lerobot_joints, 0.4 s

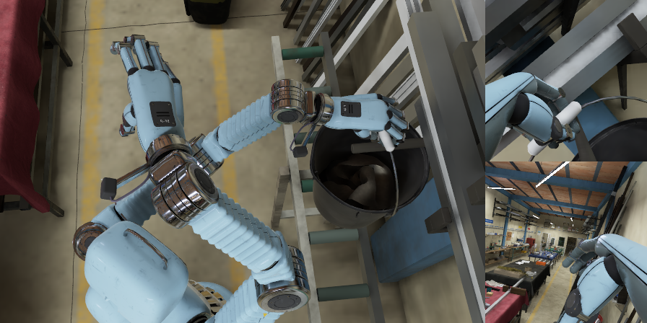R joints 139 42 -36 67 -79 74 -124, 257 156 2031, -9 64 -76, 68 60 42, 108, tips 16 23 126, 25 155 127, 7 155 127, -11 156 122, -28 156 103. L joints 105 9 -9 48 55 -72 -4, 595 -207 1774, 22 -29 -93, -55 75 -36, 0, tips 16 -84 123, 24 -91 127, 6 -91 126, -11 -87 121, -28 -93 106. Torso joints 760. Camera 86 -255 2686, 28 25 -93, 64 -77 -2
{"right_j1.pos": 138.7, "right_j2.pos": 41.5, "right_j3.pos": -35.7, "right_j4.pos": 67.0, "right_j5.pos": -79.2, "right_j6.pos": 73.8, "right_j7.pos": -123.8, "right_grip.pos": 100, "right_thumb_x.pos": 16.1, "right_thumb_y.pos": 22.8, "right_thumb_z.pos": 126.3, "right_index_x.pos": 24.9, "right_index_y.pos": 155.2, "right_index_z.pos": 127.3, "right_middle_x.pos": 6.5, "right_middle_y.pos": 155.1, "right_middle_z.pos": 127.3, "right_ring_x.pos": -11.4, "right_ring_y.pos": 155.9, "right_ring_z.pos": 122.4, "right_little_x.pos": -28.0, "right_little_y.pos": 155.9, "right_little_z.pos": 103.0, "left_j1.pos": 105.3, "left_j2.pos": 9.1, "left_j3.pos": -9.5, "left_j4.pos": 48.0, "left_j5.pos": 54.8, "left_j6.pos": -71.8, "left_j7.pos": -4.2, "left_grip.pos": 0, "left_thumb_x.pos": 16.3, "left_thumb_y.pos": -84.0, "left_thumb_z.pos": 123.5, "left_index_x.pos": 24.4, "left_index_y.pos": -91.0, "left_index_z.pos": 126.9, "left_middle_x.pos": 6.4, "left_middle_y.pos": -90.7, "left_middle_z.pos": 125.8, "left_ring_x.pos": -11.4, "left_ring_y.pos": -87.2, "left_ring_z.pos": 121.5, "left_little_x.pos": -27.8, "left_little_y.pos": -93.1, "left_little_z.pos": 106.4, "t1.pos": 760.1}

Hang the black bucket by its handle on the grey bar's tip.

{"right_j1.pos": 138.8, "right_j2.pos": 41.5, "right_j3.pos": -35.7, "right_j4.pos": 67.0, "right_j5.pos": -79.2, "right_j6.pos": 73.8, "right_j7.pos": -123.7, "right_grip.pos": 100, "right_thumb_x.pos": 16.1, "right_thumb_y.pos": 22.8, "right_thumb_z.pos": 126.3, "right_index_x.pos": 24.9, "right_index_y.pos": 155.3, "right_index_z.pos": 127.3, "right_middle_x.pos": 6.6, "right_middle_y.pos": 155.1, "right_middle_z.pos": 127.3, "right_ring_x.pos": -11.4, "right_ring_y.pos": 155.8, "right_ring_z.pos": 122.5, "right_little_x.pos": -28.0, "right_little_y.pos": 155.9, "right_little_z.pos": 103.0, "left_j1.pos": 103.3, "left_j2.pos": 9.2, "left_j3.pos": -9.9, "left_j4.pos": 51.3, "left_j5.pos": 54.2, "left_j6.pos": -72.3, "left_j7.pos": -2.8, "left_grip.pos": 0, "left_thumb_x.pos": 17.9, "left_thumb_y.pos": -95.3, "left_thumb_z.pos": 117.9, "left_index_x.pos": 22.1, "left_index_y.pos": -80.6, "left_index_z.pos": 122.5, "left_middle_x.pos": 6.1, "left_middle_y.pos": -87.3, "left_middle_z.pos": 124.2, "left_ring_x.pos": -11.4, "left_ring_y.pos": -87.1, "left_ring_z.pos": 121.5, "left_little_x.pos": -27.2, "left_little_y.pos": -91.8, "left_little_z.pos": 106.0, "t1.pos": 760.2}
